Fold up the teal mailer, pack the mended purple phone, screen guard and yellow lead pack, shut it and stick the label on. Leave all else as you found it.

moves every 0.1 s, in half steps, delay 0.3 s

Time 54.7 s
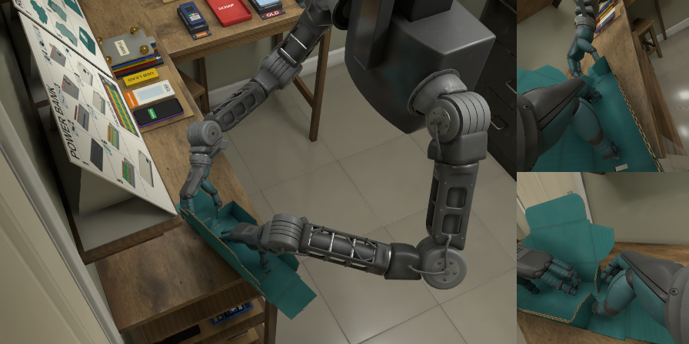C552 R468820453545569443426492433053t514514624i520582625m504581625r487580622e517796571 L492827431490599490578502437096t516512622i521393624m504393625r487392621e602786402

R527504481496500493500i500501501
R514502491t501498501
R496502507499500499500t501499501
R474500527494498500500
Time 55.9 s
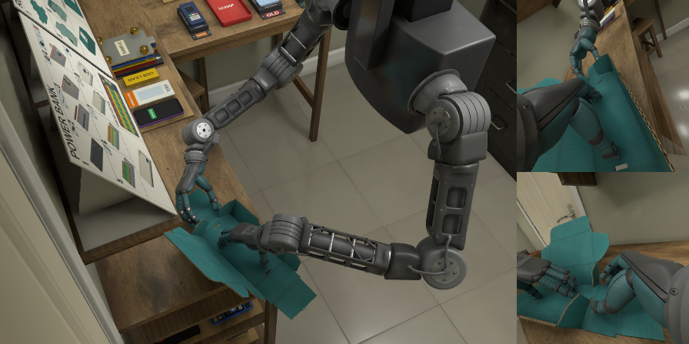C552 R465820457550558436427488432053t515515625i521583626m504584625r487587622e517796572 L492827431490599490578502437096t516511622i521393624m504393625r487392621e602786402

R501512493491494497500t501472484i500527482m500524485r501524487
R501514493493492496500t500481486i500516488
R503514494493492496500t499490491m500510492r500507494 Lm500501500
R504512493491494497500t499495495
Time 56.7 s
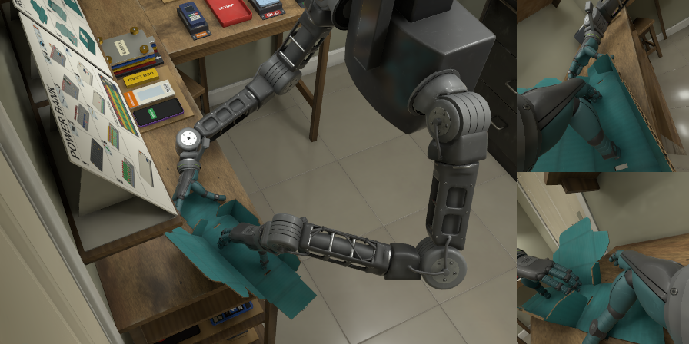C552 R464824455561545435435482427096t515464607i521630607m504630608r488630605e516796564 L492827430490599490578501437096t516511622i521393624m504393625r487392621e602786402

hold
hold
hold
hold
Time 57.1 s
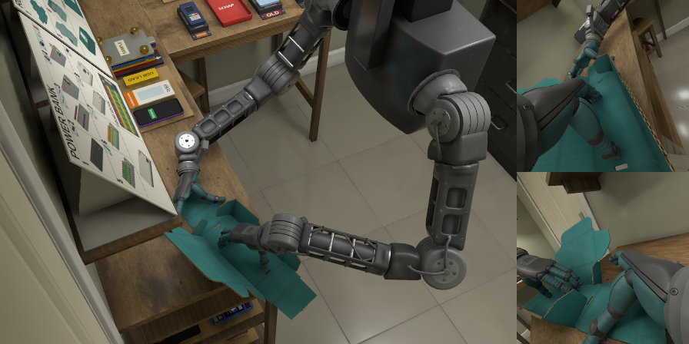C552 R465824454562544435436481426096t515464606i521630607m504631608r488631605e515795564 L492827431490599490578501437096t516511622i521393624m504393625r487392621e602786402

Lm501501501
Li501501500
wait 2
R515500487503494497500 Li500499500
R531500474506490494500 Lm500502501
R538498472506494494500
R536498482504500496500t500502501i500499501m500499501r500497502
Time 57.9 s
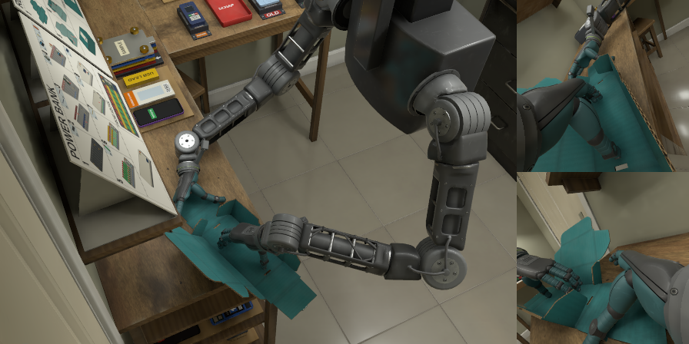C552 R465824454562544435436481426096t515464606i521630607m504631608r488631605e515795564 L492827430490599490578502437096t516511622i522394624m504393625r487392621e602786402

R535500489501510499500t500504503i500497502m500498501 Lm500502500
R530498492497516500500t500507505i500494504m500497501r500494505
R521498498497512500500t500510507i500491505m500496501
R509498503497504500500t501506504i500494503m500498501
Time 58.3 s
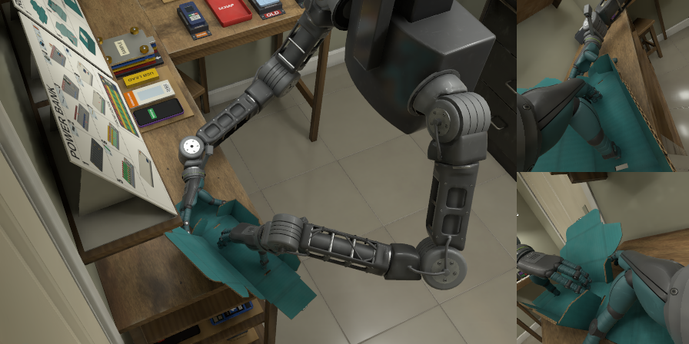C552 R472824449566544439438486423096t515464607i521630607m504630608r488630605e515796562 L492827430490599490578502437096t516511622i522393624m504393626r487392621e602786402

R501498501t502502502i501499501m500500501r500498502
R500498500497500503500t502500500
R499498501m500500501r500498502 Lm499500500
R499498501499502501500t501501501i500499501m500499501
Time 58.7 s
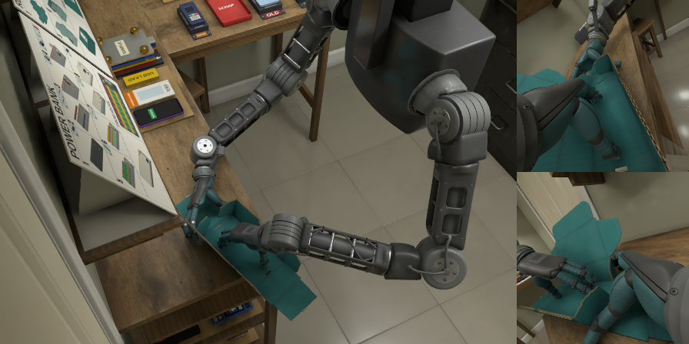C552 R475823448561543433432485428096t514470611i520623611m504626610r488624610e521798565 L492827431490599490578502437096t516512622i522393624m504394625r487392621e602786402

R499498501499502501500 Lm500499500
R500500503m500499501
R499500504499500501500t501502501i500499501m500499501r500499501
R499500504499500501500m500499501
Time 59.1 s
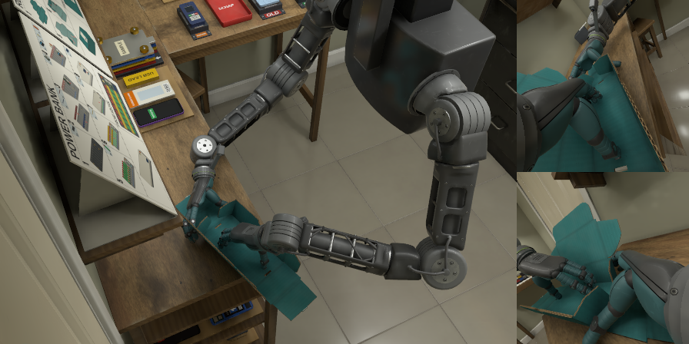C552 R474823448560543433432483429096t515470611i520625611m504627611r488622612e521798565 L492827431490599490578502437096t516512622i522393624m504394625r487392621e602786402

R500500503i500498501
Rt500501501m500499500 Lm499499501
Ri501499501
hold
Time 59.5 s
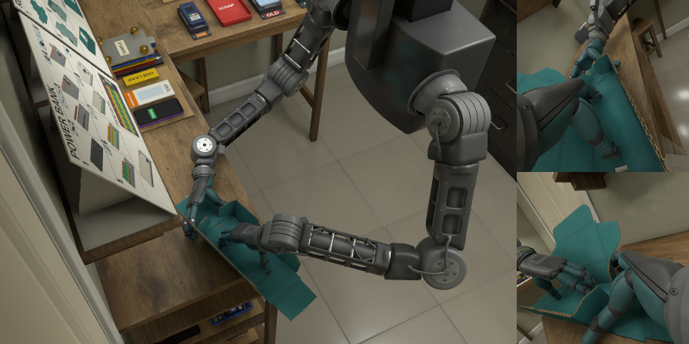C552 R474823449559543432432481429096t515471612i520624612m504626612r488621613e521798565 L492827431490599490578502437096t516511622i522393624m504394625r487392621e602786402

Rr500499500
R501500501500502500500t500501501i500498501m500500501 Lm500499500
R504500501
R506500500500502500500m500499501r500500501
R506500500500502500500t500501501r500499501
Ri501498502m500499501
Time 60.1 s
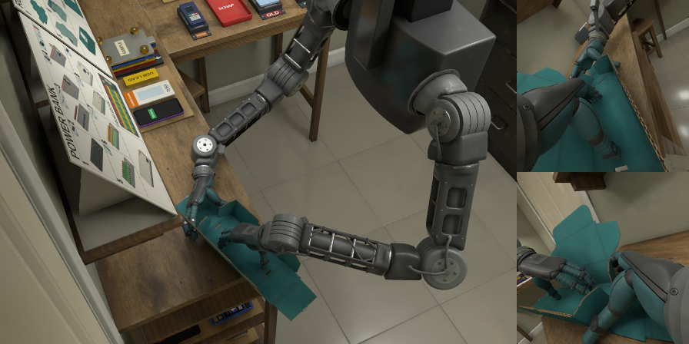C552 R474823449559543431431482430096t515472613i520623612m504625612r488620613e522798565 L492827431490599490578502437096t516511622i522393624m504393626r487392621e602786402

Rt501502501m500499501 Lm500499499
Rt501502501i501497502m500498501r500499501
Rt501503501i501496502m500498501r500498502
R503502500500500500500i501495503
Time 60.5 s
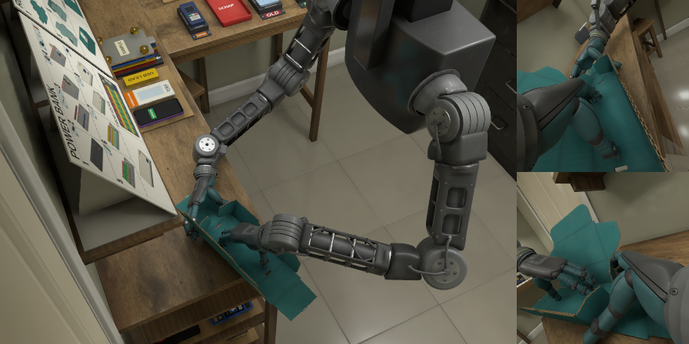C552 R474822449558543431430482431096t514473614i520623612m504624613r488619614e523799566 L492827431490599490578502437096t516511622i522393624m504393625r487392621e602786402

Rt500502501m500498501
Rt500503502i500496503m500498502r500498501 Li499501500
Rt500504503i500496503m500498502
Rt501506503i500495503 Lm500499501
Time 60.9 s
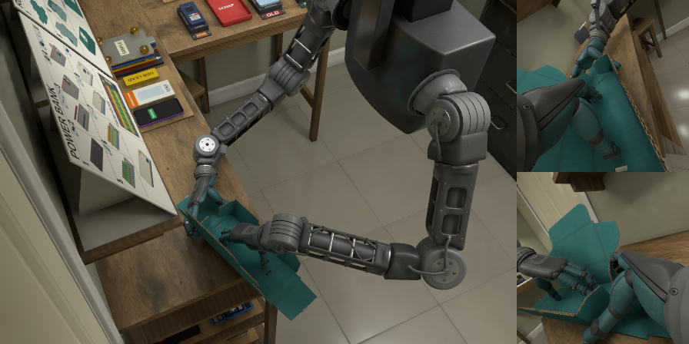C552 R474822449557543430430481431096t515475615i521621614m504622615r488618616e523799566 L492827431490599490578501437096t516511622i522393624m504393625r487392621e602786402

Rt501507503i500494503m500497501r499498501
Rt501508503i500494503m500497501
Rt500508503m500497501
Rt500508503i500494502m500497501r500499501
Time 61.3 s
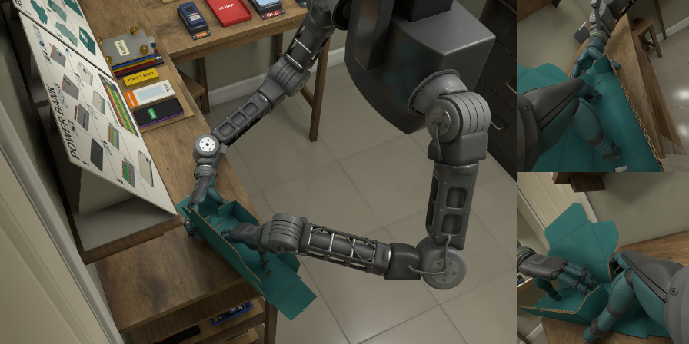C552 R474822449557543430430481431096t515476616i520619616m504619617r488616616e523799566 L492827431490599490578501437096t516512622i521394624m504393625r487392621e602786402

Rt500509503i500494502m500497501r500498501
Rt500509503i500494503m500498502
Rt500509503i500495503m500498501
Rt500510503i500494503m500497501r500499501
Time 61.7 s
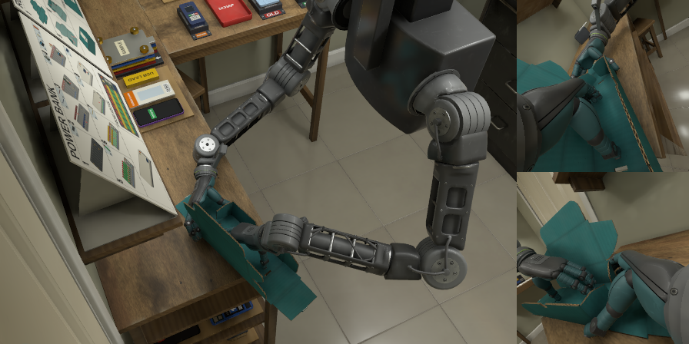C552 R474822449558543430430481431096t515482619i520615618m504616618r487614618e523799566 L492827431490599490578502437096t516512622i521394624m504393625r487392621e602786402

R501500499t500508503m500498501r500498501
Rt500505502i500497502r500498502
Rt501503501i500499501m500500501r500498501
Rt501501500m500500501r500497501 Lm501499499
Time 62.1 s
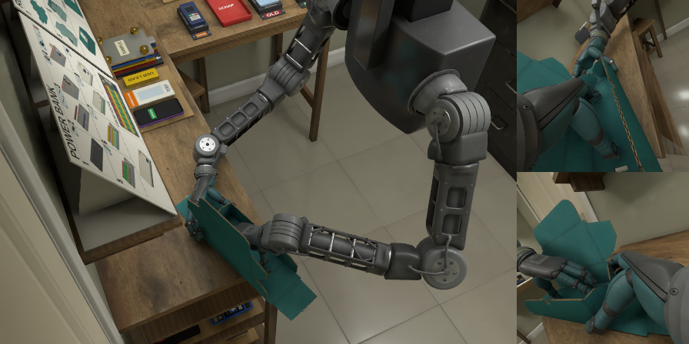C552 R475822449558543430430482431096t515486620i520611620m504613619r487612618e523799566 L492827431490599490578502437096t516512622i521394624m503393625r487392621e602786402

Rt501499499i501500500m500501500 L506488503500504500500t502497501
Rt500497499i501501500m500501500 L511446500500510500500
Rr500499501 L521414487500512500500t499506498i501494497m500495497r500495497
Rt500498500 L540418470499510499500t498508498
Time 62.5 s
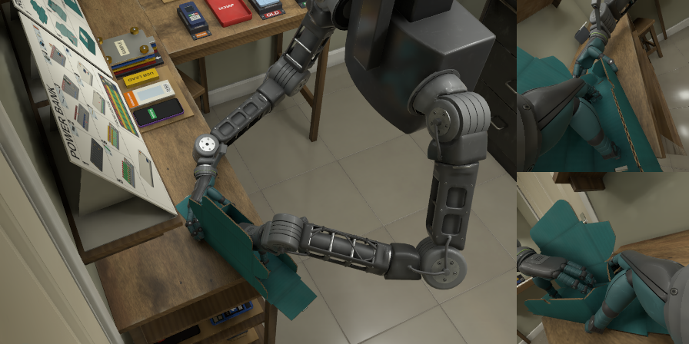C552 R474822449558543430430482431096t515486621i520611621m504612621r487609620e523799566 L492827431490599490578501437096t516511622i521394624m504393625r487392621e602786402

L563444455499506499500t498511495i500492495m500493496r500492495
L585474443501502499500r500495497e587456467
Rt500499499m500501500 L591490437511490500500t499506497i500493496m500494496r500494496e608452477
L585496438525474500500t497505497e616450489
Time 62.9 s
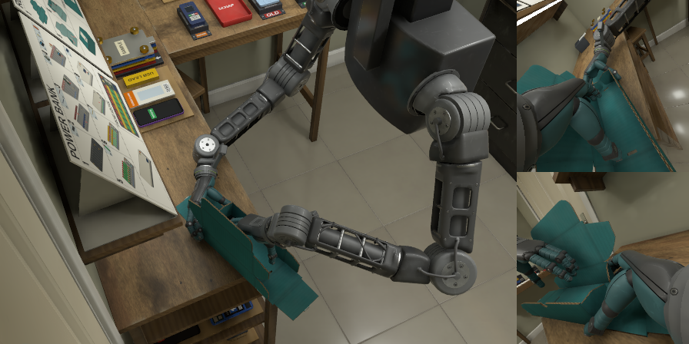C552 R474822449558543430430481431096t515482620i521612620m504613621r487608621e523799566 L498811426490599490573501432096t516516621i521389621m504388622r487388618e604781396

L571500444534462499500t497505497i500495497m500495497r500495497
L558502451540456499500m500497498r500497498
L549506458541456501500t502504497i500497497m500496497r500496497
L540510464541456498500
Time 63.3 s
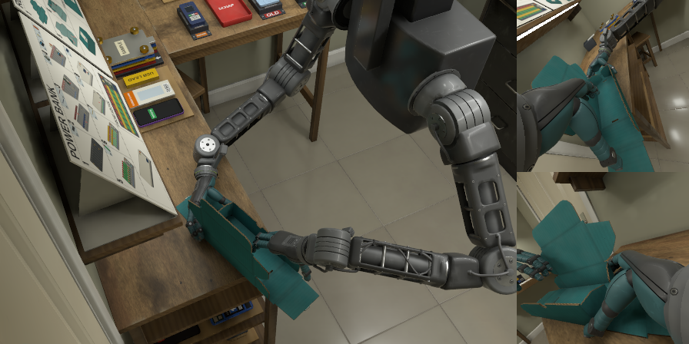C552 R475822449558543430430482431096t515481619i521612620m504614621r487608621e523799566 L517808413491600501581509442096t514524616i521381617m504381618r487381614e625771391

L528514471541456498500t502503498i500498498m500498498r500498498
L512520479542458496500
L500526486544458498500i500498499m500499499r500499499
L486530492545460496500
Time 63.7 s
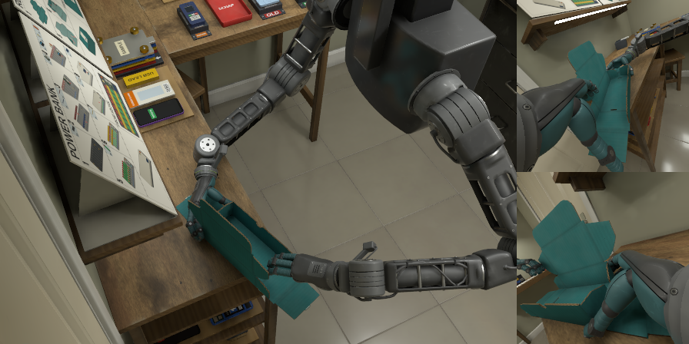C552 R475822449558543430430482431096t515481619i521612620m504614621r487608621e523799566 L527810405486595528595521476096t515529613i521378614m504377615r487376611e643767397

L479534496545460496500
L473534499545460496500
L473536502545462496500
L473536502545462496500
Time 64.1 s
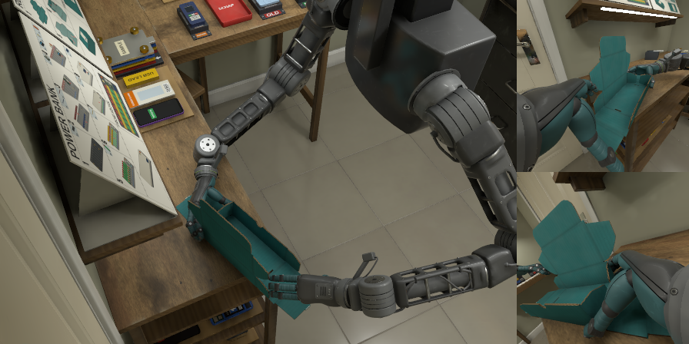C552 R475822449558543430430482431096t515481619i521612620m504614621r487608621e523799566 L525815404476582552597520514096t515530612i521376612m504376613r487375610e646774406

L479528502534470497500
L490512502516484498500
hold
hold
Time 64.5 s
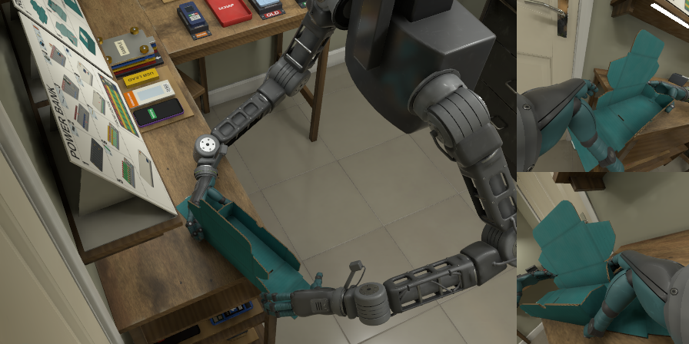C552 R475822449558543430430482431096t515481619i521612620m504614621r487608621e523799566 L519822405461562568589506546096t515530612i521376612m504376613r487375610e643782414

hold
hold
L481506523497506503500
L461510546496510504500i500501500
L450510552494510506500
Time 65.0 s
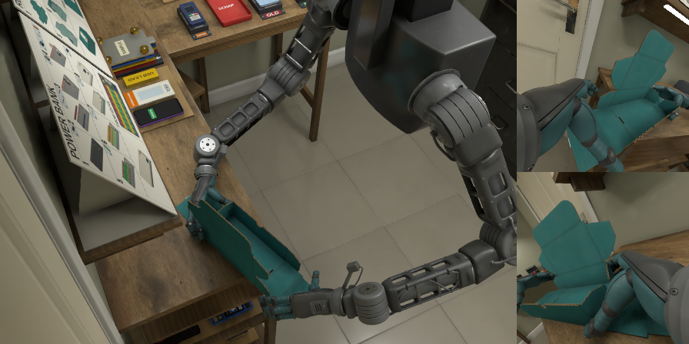C552 R475822449558543430430482431096t515481619i521612620m504614621r487608621e523799566 L518822405458560568587504549096t515530612i521376612m504376613r487375610e643783415

L456508543494508506500t500495503i500507505m500506505r500506505
L476504524497506503500t500489507i500511508m500512508r500512509
Ri500499500 L493498507499502501500t500495504i500511508m500512508r500512508
L501498499t501502498i500512507m500512507r500513507
